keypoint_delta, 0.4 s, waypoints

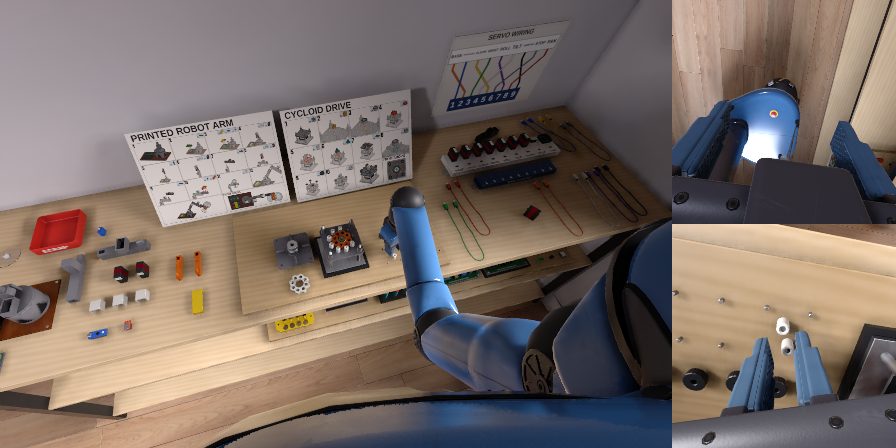R 168 846 468, 0 100 0, -82 0 -57, 22. L -548 745 -141, -1 100 0, -18 0 98, 94. Base. Head -15 57. Camera 1758, 0 84 55, 100 0 0

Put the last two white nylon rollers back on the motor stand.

R499518498500500500500500500 L500500500 B500500500
